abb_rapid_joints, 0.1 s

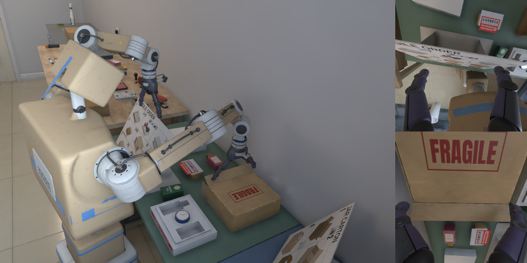R joints 112 6 -133 48 -72 41 -36, 525 -249 931, 0 0 -100, -97 23 0, 126, tips 0 -100 127, 0 99 131. L joints 149 6 -118 88 -75 57 -105, 364 131 1127, 0 0 -100, 0 -100 0, 126, tips 0 75 146, 0 -74 147. Torso joints 454. Base. Camera -251 -855 1684, 59 64 -50, 76 -65 5
T_ROB_R: MoveAbsJ [111.9,6.3,-132.7,48.1,-72.2,41.4,-35.8], vmax, fine, tool0;
T_ROB_R: g_MoveTo 126.1;
T_ROB_R: Set_thumb [0.0,-99.7,127.3];
T_ROB_R: Set_index [0.0,99.0,130.8];
T_ROB_L: MoveAbsJ [149.3,6.0,-117.6,88.0,-74.7,57.3,-104.6], vmax, fine, tool0;
T_ROB_L: g_MoveTo 126.1;
T_ROB_L: Set_thumb [0.0,74.6,146.0];
T_ROB_L: Set_index [0.0,-74.0,146.6];
Set_torso [454.2];
Set_base [0.0,0.0,0.0];

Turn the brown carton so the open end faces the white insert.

T_ROB_R: MoveAbsJ [109.4,7.4,-130.6,48.9,-71.4,37.9,-32.5], vmax, fine, tool0;
T_ROB_R: g_MoveTo 125.8;
T_ROB_R: Set_thumb [0.0,-99.2,127.9];
T_ROB_R: Set_index [0.0,99.5,129.8];
Set_base [0.2,-0.2,0.0];
